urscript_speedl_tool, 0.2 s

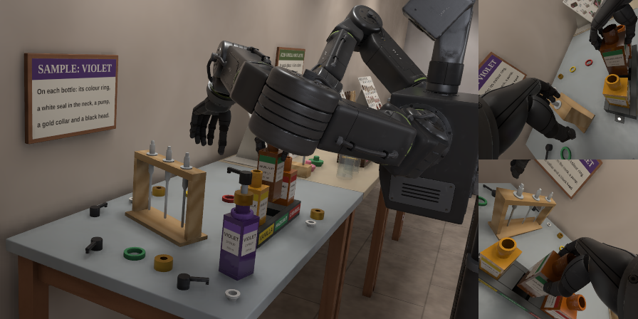R 105 263 1148, -1 100 0, -89 -1 45, 45, tips 13 10 104, 17 67 105, 3 67 106, -10 67 102, -23 63 91. L -31 218 992, 0 100 1, 41 1 -91, 62, tips 13 -2 104, 18 -76 105, 3 -76 105, -11 -77 102, -24 -78 91. Base. Camera 1249, 2 24 97, 100 -9 0

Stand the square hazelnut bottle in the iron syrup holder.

speedl(in_tool([-0.001, -0.006, 0.045, 0.00, 0.00, 0.00]), a=5) # right
rq_move(161) # right
set_thumb([0.000, 0.000, 0.000]) # right
set_index([0.000, 0.000, 0.000]) # right
set_middle([0.000, 0.000, 0.000]) # right
set_ring([0.000, 0.000, 0.000]) # right
set_little([0.000, 0.000, 0.000]) # right
speedl(in_tool([0.000, 0.000, 0.000, 0.00, 0.00, 0.00]), a=5) # left
rq_move(59) # left
set_thumb([0.000, 0.000, 0.000]) # left
set_index([0.000, 0.000, 0.000]) # left
set_middle([0.000, 0.000, 0.000]) # left
set_ring([0.000, 0.000, 0.000]) # left
set_little([0.000, 0.000, 0.000]) # left
set_base([0.000, 0.000, 0.00])
